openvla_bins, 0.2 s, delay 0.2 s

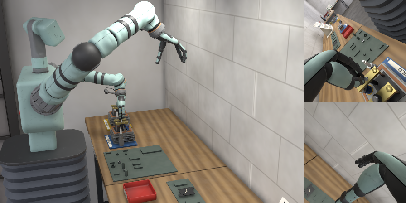R 68 -154 1434, 3 95 30, 97 -10 22, 81, tips 13 -10 103, 18 89 104, 3 90 105. L -173 82 2123, 3 95 30, -26 -29 92, 7, tips 12 -29 105, 20 -48 105, 5 -49 105. Base. Camera 1756, -3 -95 -30

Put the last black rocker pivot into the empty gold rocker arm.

128 128 128 128 128 128 255 128 128 128 128 128 128 128 128 128 129 129 128 128 128 128 0 128 128 128 128 128 128 128 128 128 128 128 128
